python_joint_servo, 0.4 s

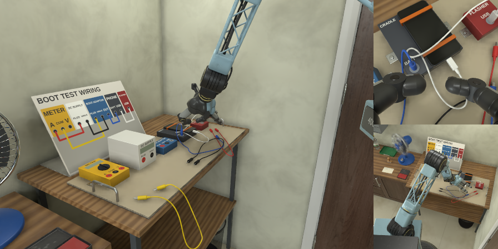R joints 35 47 6 110 49 -23 57, 697 -448 103, 39 -51 -77, -79 -62 1, 23, tips 0 -24 158, 30 122 160, 0 22 160, -30 124 157. Torso joints 595. Base. Camera 449 605 452, 24 -92 -32, -97 -26 0
arm.servo_j([0.614, 0.823, 0.110, 1.924, 0.856, -0.404, 0.987])
arm.gripper.move(0.023)
arm.move_thumb(0.000, -0.024, 0.158)
arm.move_index(0.030, 0.122, 0.160)
arm.move_middle(0.000, 0.022, 0.160)
arm.move_ring(-0.030, 0.124, 0.157)
torso.move(0.595)
base.move(0.000, 0.000, 0.000)

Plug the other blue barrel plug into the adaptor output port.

arm.servo_j([0.554, 0.794, -0.103, 1.840, 0.956, 0.069, 0.646])
arm.move_index(0.030, 0.126, 0.155)
